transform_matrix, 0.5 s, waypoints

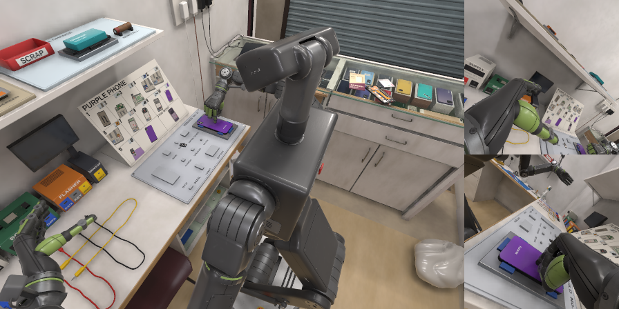R 442 -312 35, -1 30 -95, -2 95 30, 0, tips 21 44 81, 17 47 124, 6 44 75, -10 40 66, -22 38 60. L 385 375 309, 29 -94 -17, -95 -28 -11, 96, tips 15 12 123, 21 -106 124, 4 -106 125, -13 -107 122, -28 -104 102. Base. Camera -57 413 773, 33 -58 -75, -88 -48 -1
right matrix: -1.000 -0.021 -0.006 0.442 -0.022 0.953 0.302 -0.312 -0.001 0.302 -0.953 0.035; gripper: 0.000; thumb: 0.021 0.044 0.081; index: 0.017 0.047 0.124; middle: 0.006 0.044 0.075; ring: -0.010 0.040 0.066; little: -0.022 0.038 0.060
left matrix: -0.053 -0.954 0.295 0.385 -0.199 -0.279 -0.939 0.375 0.979 -0.108 -0.175 0.309; gripper: 0.096; thumb: 0.015 0.012 0.123; index: 0.021 -0.106 0.124; middle: 0.004 -0.106 0.125; ring: -0.013 -0.107 0.122; little: -0.028 -0.104 0.102
base: 0.000 0.000 0.000

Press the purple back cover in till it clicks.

right matrix: -1.000 -0.021 -0.010 0.440 -0.023 0.956 0.294 -0.311 0.004 0.294 -0.956 0.019; thumb: 0.022 0.044 0.081; index: 0.017 0.048 0.125; ring: -0.010 0.040 0.067; little: -0.022 0.039 0.060
left matrix: -0.053 -0.954 0.295 0.384 -0.199 -0.279 -0.939 0.375 0.979 -0.108 -0.175 0.309
